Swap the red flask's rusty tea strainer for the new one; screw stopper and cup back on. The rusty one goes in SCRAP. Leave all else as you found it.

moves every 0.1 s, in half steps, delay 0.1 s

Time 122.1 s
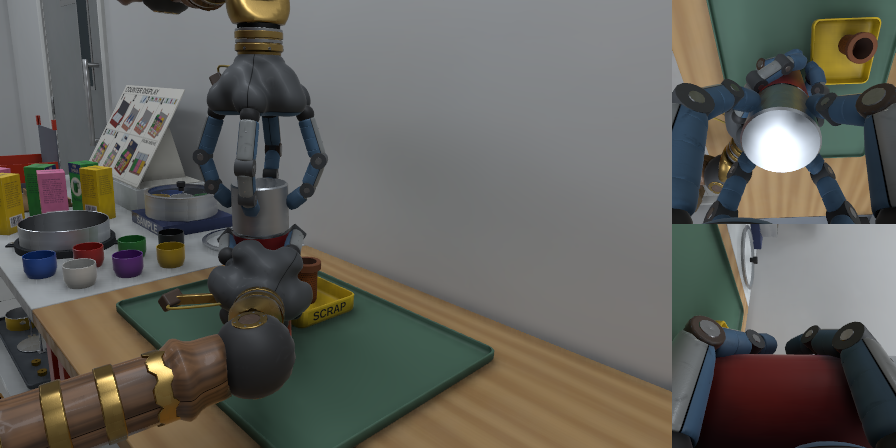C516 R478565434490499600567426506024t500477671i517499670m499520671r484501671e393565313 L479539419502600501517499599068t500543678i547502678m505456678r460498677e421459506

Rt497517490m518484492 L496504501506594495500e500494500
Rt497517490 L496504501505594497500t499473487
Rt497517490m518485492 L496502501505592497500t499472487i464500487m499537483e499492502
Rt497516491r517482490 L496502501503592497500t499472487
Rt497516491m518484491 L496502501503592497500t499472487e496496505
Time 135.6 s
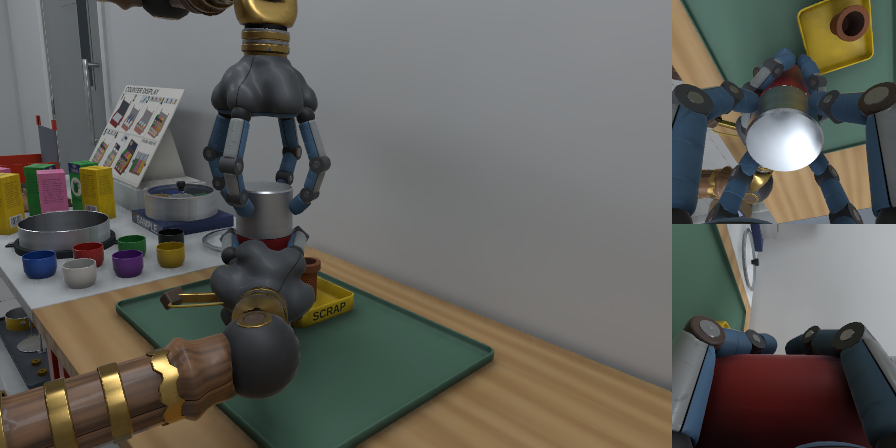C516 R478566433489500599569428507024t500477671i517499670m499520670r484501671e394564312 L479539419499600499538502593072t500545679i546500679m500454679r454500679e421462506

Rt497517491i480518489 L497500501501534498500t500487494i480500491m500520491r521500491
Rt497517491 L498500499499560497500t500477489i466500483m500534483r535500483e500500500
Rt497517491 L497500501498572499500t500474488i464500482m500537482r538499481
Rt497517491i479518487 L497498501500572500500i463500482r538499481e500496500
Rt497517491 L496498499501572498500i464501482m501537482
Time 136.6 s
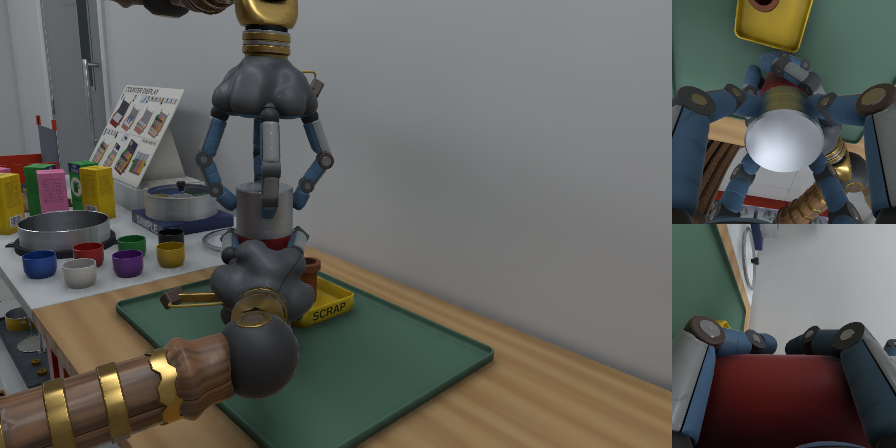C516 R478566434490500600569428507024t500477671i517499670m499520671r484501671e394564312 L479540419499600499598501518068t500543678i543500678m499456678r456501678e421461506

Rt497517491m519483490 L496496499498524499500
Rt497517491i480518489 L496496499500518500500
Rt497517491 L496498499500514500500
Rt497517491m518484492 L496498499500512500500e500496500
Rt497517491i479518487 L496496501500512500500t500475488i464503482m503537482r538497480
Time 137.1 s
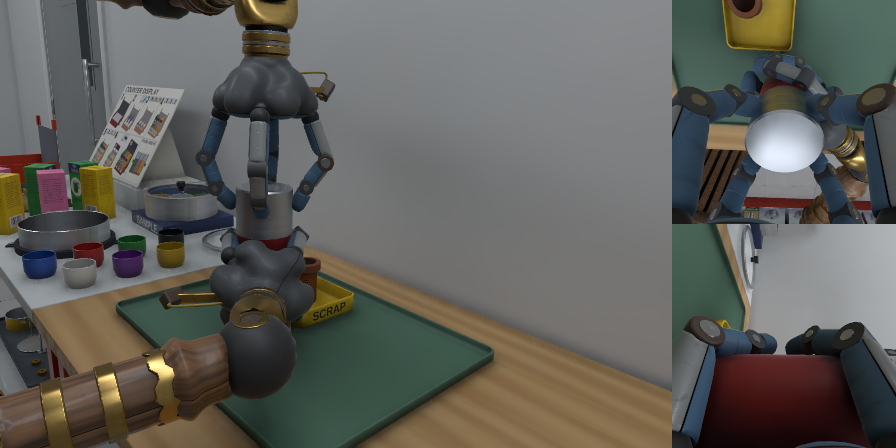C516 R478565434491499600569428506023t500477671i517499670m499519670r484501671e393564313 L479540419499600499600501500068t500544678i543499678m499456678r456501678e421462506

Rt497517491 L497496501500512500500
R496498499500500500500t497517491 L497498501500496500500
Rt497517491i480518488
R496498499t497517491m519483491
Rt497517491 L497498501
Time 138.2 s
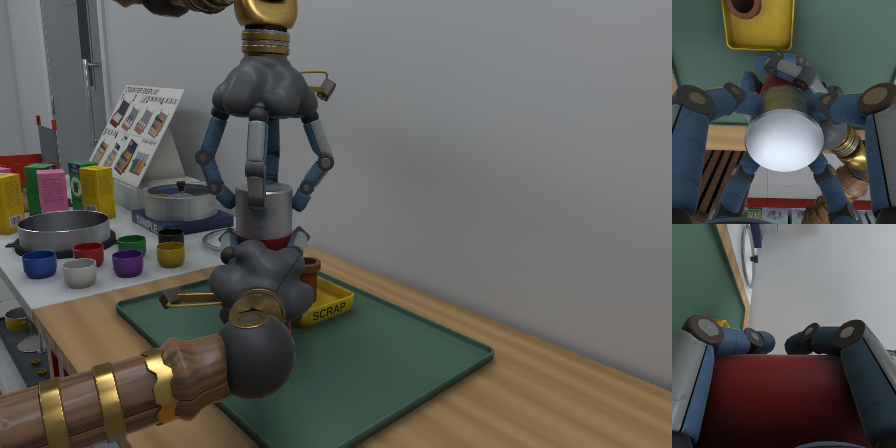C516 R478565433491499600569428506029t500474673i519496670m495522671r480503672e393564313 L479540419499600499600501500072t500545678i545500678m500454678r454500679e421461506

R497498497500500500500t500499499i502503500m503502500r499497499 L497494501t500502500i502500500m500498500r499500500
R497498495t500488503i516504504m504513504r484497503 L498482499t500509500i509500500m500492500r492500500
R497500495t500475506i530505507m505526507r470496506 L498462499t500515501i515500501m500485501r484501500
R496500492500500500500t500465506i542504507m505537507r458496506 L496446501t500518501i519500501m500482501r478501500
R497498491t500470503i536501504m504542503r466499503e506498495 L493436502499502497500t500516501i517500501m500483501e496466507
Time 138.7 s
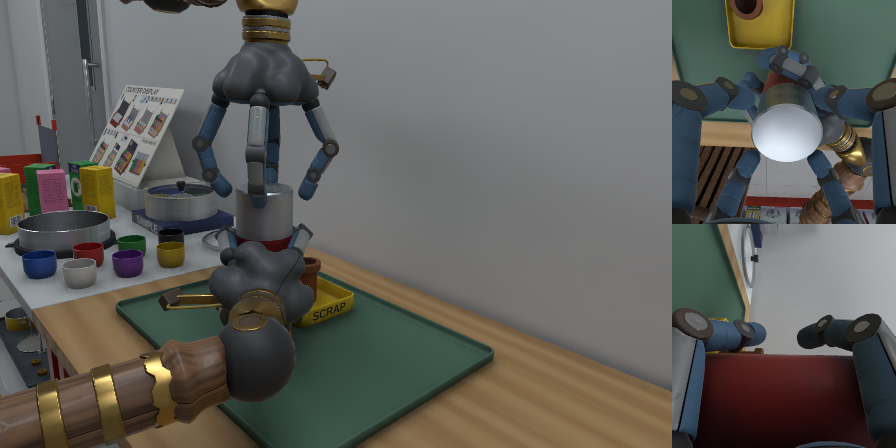C516 R478566432491499600569427505064t500456676i538500676m500539676r461500676e392564313 L479534419499600499600501501093t500557678i556500678m500444679r443500679e421460506

R497498489t500480501i523499502m500526501r477500502 L489432509500506494500r491500500e488462517
R498498485t500486501i515499501m499516500r485501501 L478428516500508487500e478462531
R499496477t500486501i514499501m498510501r485501501 L467432525500512479500e465464546
R498492466t500483500i516500500m499513500r483501500 L458440533500514473500m500499499e449466562
R500488454t500489500i513500500m500511500 L453446538501516469500e439470569
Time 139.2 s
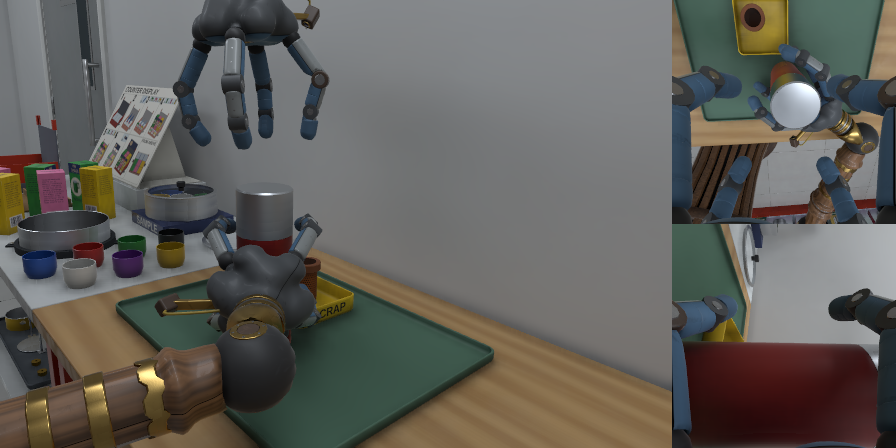C516 R479565427491499600569428505133t500423679i574500679m500575679r426500679e391564312 L475516423512599499599488493120t500570679i569500679m500430679r431500679e416449513

R501484444 L452448539502516467500e432472569
R503482436500498500500m500503500 L452452539502516467500
R504478432 L453452538504516468500
R505474430e502492467 L458458533505514472500
R504470426e501490463 L468468523505510478500
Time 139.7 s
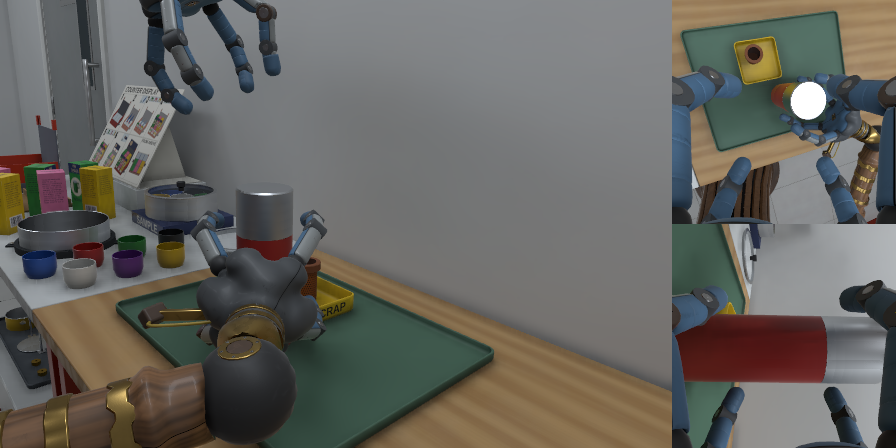C516 R480560411491499600569428506150t500415679i584500679m500584679r416500679e388564308 L463502434543590497588458478120t500570679i569500679m500430679r431500679e397441532

R504468421e501488463 L481480515504506487500
R506466422e503488463 L492492506
R506470428e505488464
R503474444e505490470
R501482463e507492479
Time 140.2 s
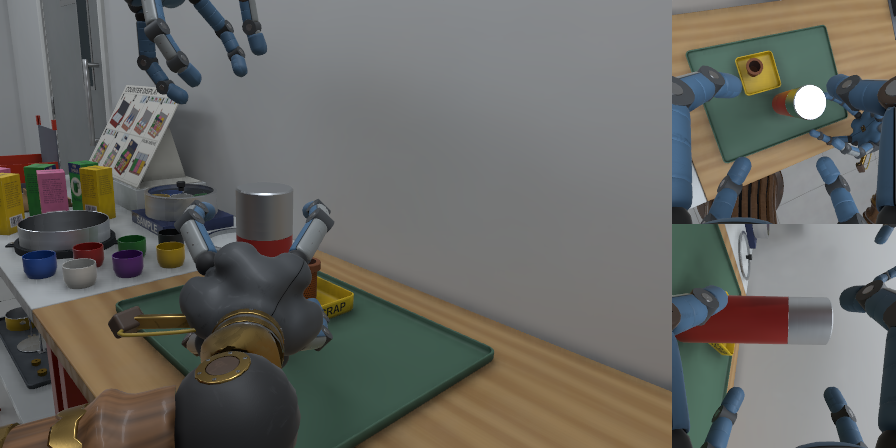C516 R482552391491500600569428506150t500415679i584500679m500584679r416500679e387562299 L460498437550587497583451473120t500570679i569500679m500430679r431500679e390439537

R498490485 L496498501
hold
hold
hold
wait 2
R496498499
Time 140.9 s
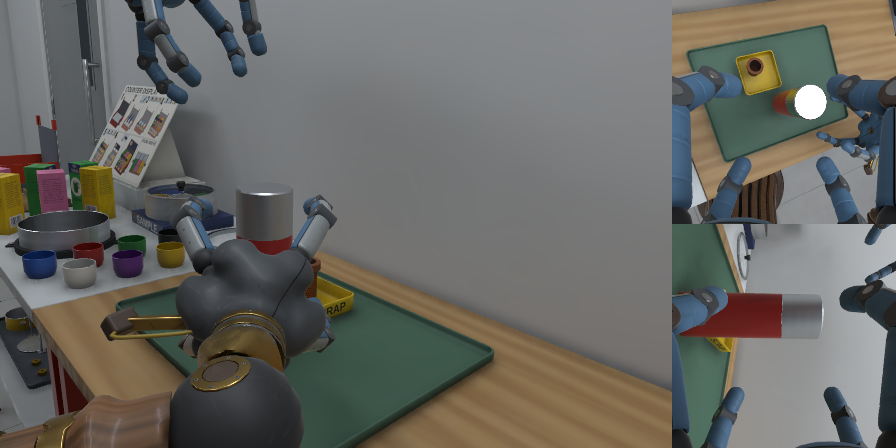C516 R482551388491499600569428506150t500415679i584500679m500584679r416500679e387561296 L460498437550587497583451473120t500570679i569500679m500430679r431500679e390439537

hold
hold
hold
hold
hold
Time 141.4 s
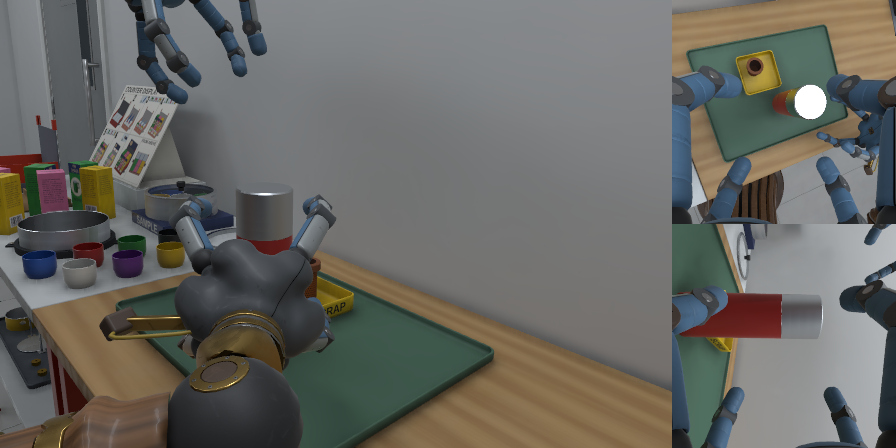C516 R482551387491499600569428506150t500415679i584500679m500584679r416500679e387561296 L460498437550587497583451473120t500570679i569500679m500430679r431500679e390439537

hold
hold
hold
hold
hold
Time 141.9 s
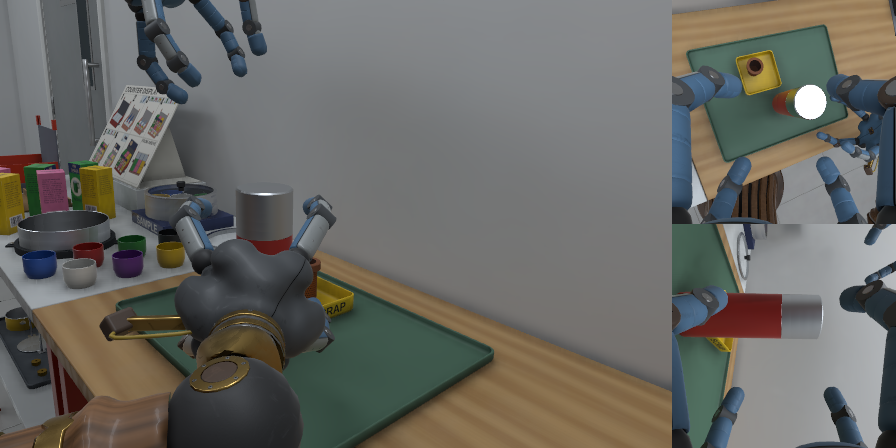C516 R482551387491499600569428506150t500415679i584500679m500584679r416500679e387561296 L460498437550587497583451473120t500570679i569500679m500430679r431500679e390439537

done
